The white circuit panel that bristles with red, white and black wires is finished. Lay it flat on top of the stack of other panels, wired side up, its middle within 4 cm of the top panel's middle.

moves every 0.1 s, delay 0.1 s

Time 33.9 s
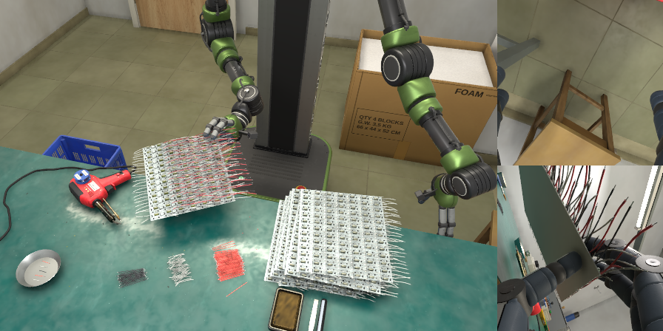C545 R473676452458460419518408536001t500494642i512512647m488511647e470665584 L631731427502600495492505600126t500575645i512426647m488426647e603641487

R505498499499500501500
R512497497498499501500t500516493m500477487
R526495492497497501500
R537494488497496501500
R550493484497494501500
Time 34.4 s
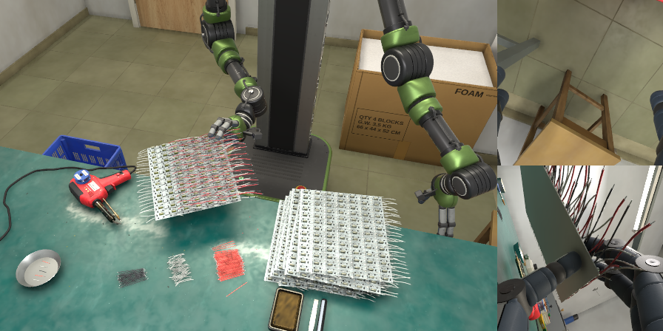C545 R477675451459458419518409538001t500493642i512511647m488511647e471665582 L631731427502600495492505600126t500575645i512426647m488426647e603641487

R557492482497494502500
R562492480496493502500
R564492479496493502500
R565492479496492502500
R565493479496492502500
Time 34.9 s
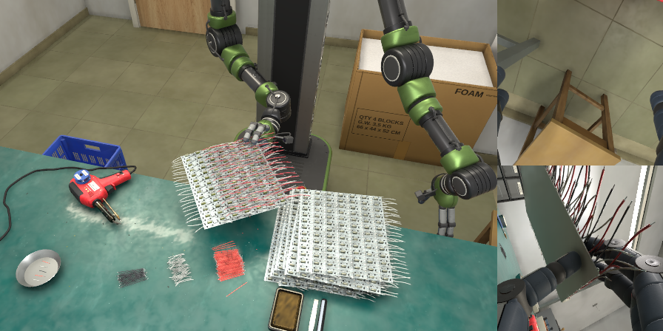C545 R502673443467454417517411543001t500493642i512511647m488511647e477665570 L631731427502600495492505600126t500575645i512426647m488426647e603641487

R564494480497492501500
R564495480498491501500t500515493i500476487m500476487
R564496480499491500500
R564498479499490501500
R564499479499490500500
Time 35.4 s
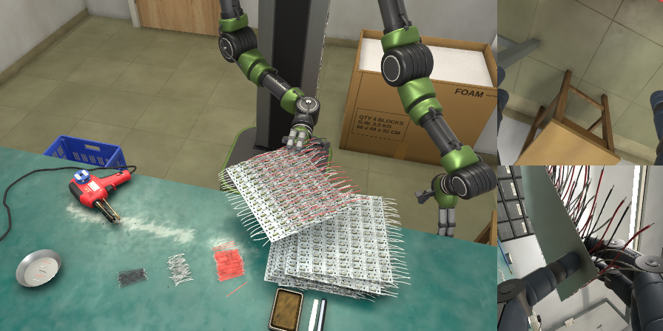C545 R529671434477451416513413547001t500493642i512511647m488511647e489662556 L631731427502600495492505600126t500575645i512426647m488426647e603641487

R562501479500490500500
R558504481501492500500
R549509482502494500500
R534519485504496500500t500515494m500476486
R519526488506498499500
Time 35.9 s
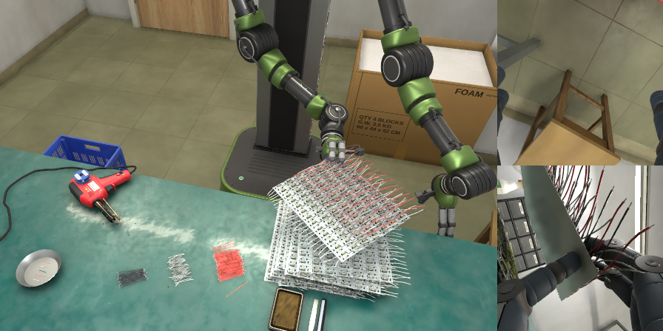C545 R553673425487452413507412547001t500493642i512511647m488511647e505654542 L631731427502600495492505600126t500575645i512426647m488426647e603641487

R507526492509499499500
R501519496510499498500
R499513498510500498500
R499509499510500498500
R499508499510500499500
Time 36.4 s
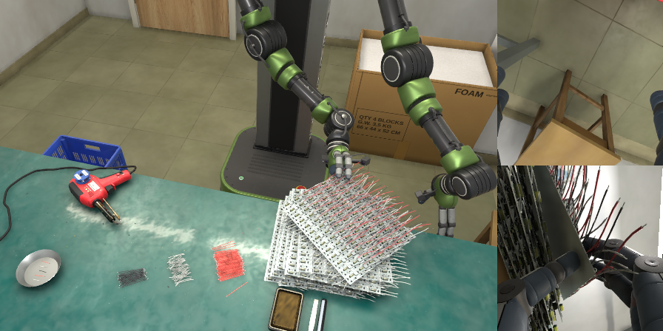C545 R557683422487464408505407536001t500492643i512510647m488510646e511649537 L631731427502600495492505600126t500575645i512426647m488426647e603641487

R499508500510500499500
R499506500509500499500
R499505500507500499500
R499502500505500499500
hold
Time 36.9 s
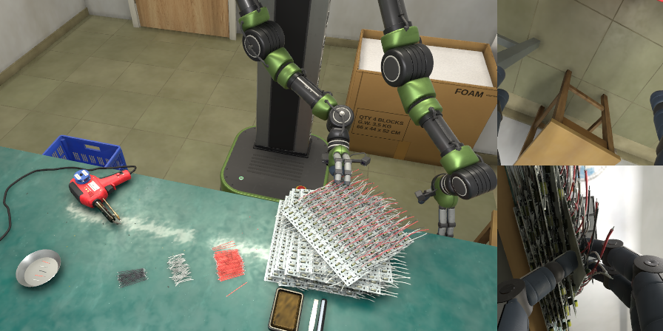C545 R557686421487477404504403523001t500491644i512509646m488509646e509650538 L631731427502600495492505600126t500575645i512426647m488426647e603641487

hold
R499501501
hold
hold
R498500501503500499500t500509497i500489495m500489495
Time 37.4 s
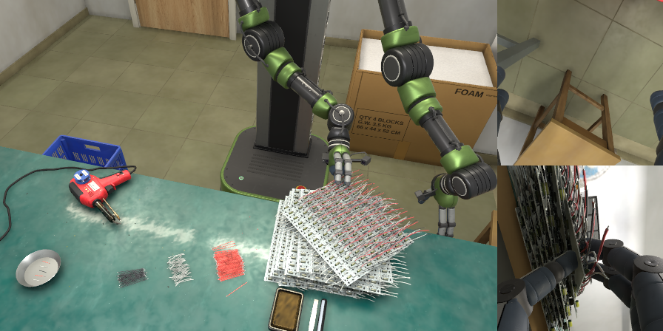C545 R557686421487478403503402521001t500491644i512509646m488509646e509650538 L631731427502600495492505600126t500575645i512426647m488426647e603641487

R498500501507500499500t500501500i500499500m500499500
R498500501510500498500t500499500i500501500m500501500
R498500501511500498500t500497500i500502500m500502500
R499499501510500498500t500496500i500502499m500502499
R499498502510500499500t500491500i500507499m500507499
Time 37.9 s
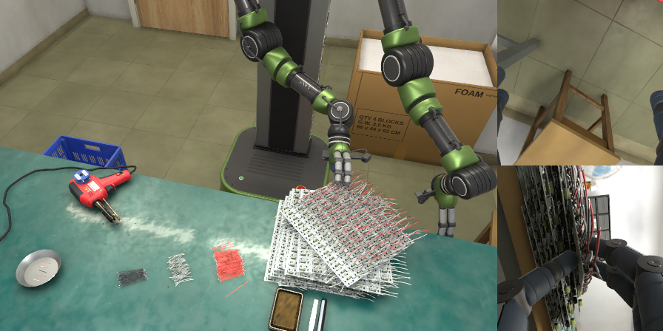C545 R556687421487489402501401511007t500489644i512513647m488513647e507651539 L631731427502600495492505600126t500575645i512426647m488426647e603641487

R501498506507500499500t500483501i500517499m500517499
R501498511t500478501i500525500m500524500
R502499520i500518500m500517500
R503499529t500490500i500509500
R505499539m500502500
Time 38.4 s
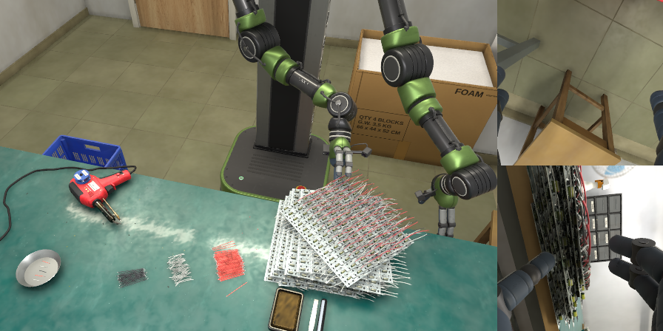C545 R557687425487497401500400503051t500466646i512535646m488535646e506653541 L631731427502600495492505600126t500575645i512426647m488426647e603641487

R506499547t500498500
R506499552
R506498553
R506499548
R505499541
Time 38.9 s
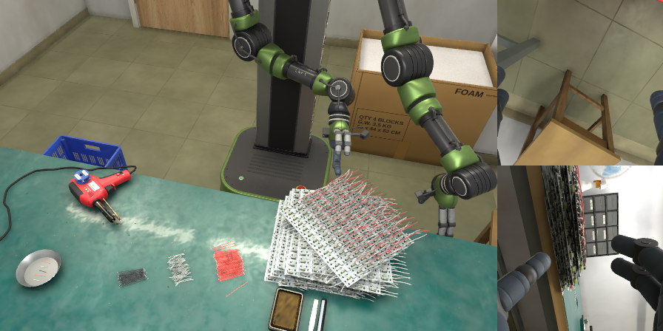C545 R559687444487497401500400503055t500464646i512536646m488536646e501659553 L631731427502600495492505600126t500575645i512426647m488426647e603641487

R504499531
R502499522
R501499512
hold
hold
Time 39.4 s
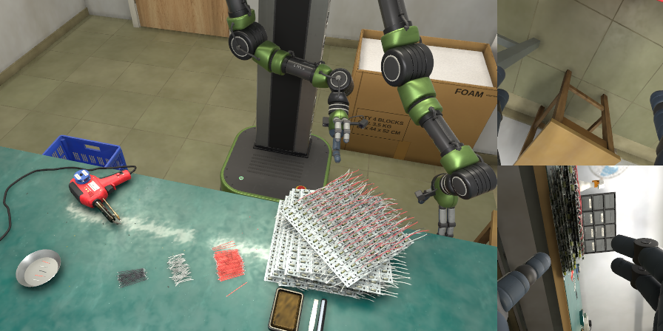C545 R561687454487497401500400503055t500464646i512536646m488536646e497661559 L631731427502600495492505600126t500575645i512426647m488426647e603641487

R499499501
hold
hold
hold
hold
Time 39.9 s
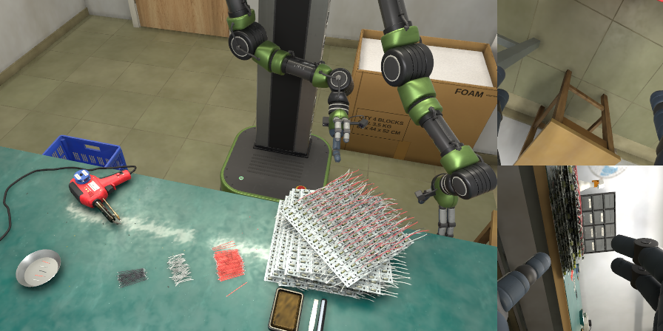C545 R561686455487497401500400503055t500464646i512536646m488536646e497661559 L631731427502600495492505600126t500575645i512426647m488426647e603641487

hold
hold
hold
hold
hold
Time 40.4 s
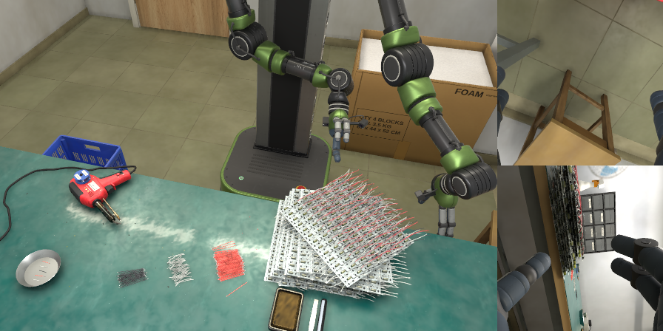C545 R561686455487497401500400503055t500464646i512536646m488536646e497661559 L631731427502600495492505600126t500575645i512426647m488426647e603641487

done
